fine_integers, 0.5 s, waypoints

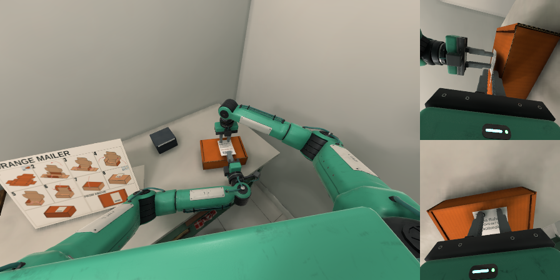R 625 -171 88, 0 0 -100, -1 -100 0, 30. L 523 -169 93, 99 -2 -10, -10 0 -99, 10. Base. Head -9 49. Camera 132 -14 673, 65 -10 -75, -15 -99 0
62500,-17087,8778,31398,-170,49,2983,52266,-16937,9320,-12781,12971,-11748,1006,0,0,0,-1516,8484

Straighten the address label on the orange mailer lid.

62526,-17076,8436,31389,-163,8,3000,47793,-16836,8256,-13109,13318,-11550,1000,1,4,-1,-1518,8484
